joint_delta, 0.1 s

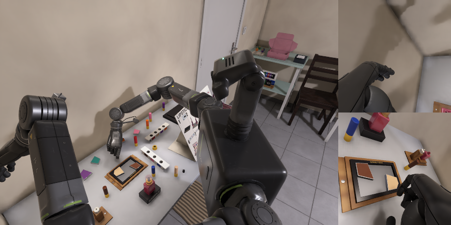R joints 79 62 -103 78 130 -58 -99, 451 -341 913, 12 0 -99, -6 100 -1, 27, tips 17 18 107, 16 76 107, 6 44 74, -10 40 66, -21 39 60. L joints 105 20 -72 79 68 -96 54, 558 69 1298, 0 0 -100, -100 0 0, 96, tips 15 12 123, 21 -106 124, 4 -106 125, -13 -107 122, -28 -104 102. Torso joints 388. Base. Camera 210 424 1732, -4 -81 -58, -100 4 1

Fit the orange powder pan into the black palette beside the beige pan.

R495574490562477636612499t500501500i500500500m500500500r500500500l500500500 L499501500501499501500500 T501 B500500500
